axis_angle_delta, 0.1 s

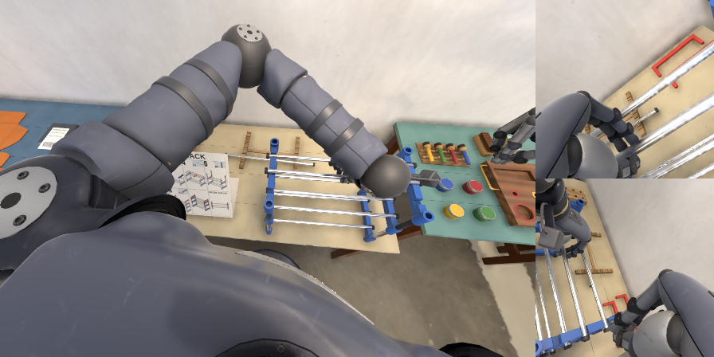R 468 -280 522, 0 1 -100, 43 90 1, 0, tips 13 41 124, 24 47 125, 6 51 124, -10 41 61, -21 40 55. L 426 -58 341, 0 3 -100, -94 -35 -1, 7, tips 15 -35 124, 24 -57 125, 7 -57 125, -10 -42 56, -22 -42 51. Base. Head 25 63. Camera 107 26 820, 41 19 -89, 42 -91 0

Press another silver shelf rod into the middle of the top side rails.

right position: 0.0 0.0 0.0; thumb: 0.0 0.3 -0.1; index: 0.0 0.2 0.0; middle: 0.0 -0.1 0.0; ring: 0.0 0.0 0.0; little: 0.1 0.1 0.0
left position: 0.0 0.1 -0.1; gripper: 0.0; thumb: 0.2 -1.1 -0.4; index: -0.1 0.5 -0.1; middle: 0.0 0.6 -0.3; ring: 0.0 0.0 0.0; little: 0.0 0.0 0.0
base: 0.0 0.0 0.0
